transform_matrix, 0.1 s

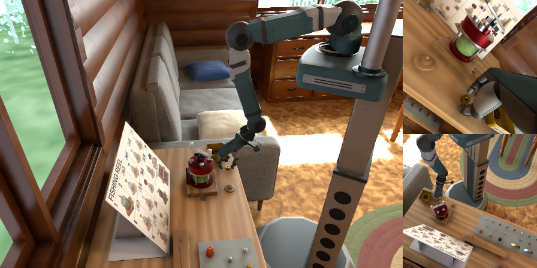R 367 200 15, 2 -2 -100, 84 55 0, 18, tips 15 24 124, 15 70 125, 7 43 75. Base. Camera -72 1126 839, 44 -72 -54, -86 -51 -1
matrix: -0.549 0.836 0.018 0.367 0.836 0.549 -0.024 0.200 -0.030 0.002 -1.000 0.015; gripper: 0.018; thumb: 0.015 0.024 0.124; index: 0.015 0.070 0.125; middle: 0.007 0.043 0.075
base: 0.000 0.000 0.000

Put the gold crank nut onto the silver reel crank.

matrix: -0.549 0.835 0.017 0.366 0.835 0.550 -0.023 0.200 -0.029 0.001 -1.000 0.015; gripper: 0.006; thumb: 0.015 0.035 0.124; index: 0.016 0.058 0.125
